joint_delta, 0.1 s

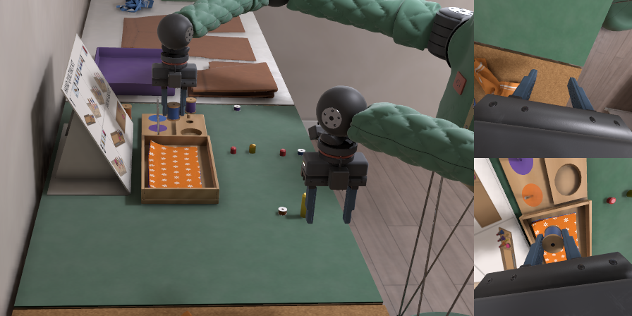R joints 97 45 -98 95 95 -86 -34, 836 -242 125, 0 1 -100, -99 11 0, 33. L joints 98 73 -91 118 -85 95 -52, 650 429 183, 0 0 -100, -99 11 0, 59. Torso joints 570. Camera 1134 1622 891, -22 -88 -43, -97 22 6

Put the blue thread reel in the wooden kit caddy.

R496530506494495493466467 L499501499500499499500500
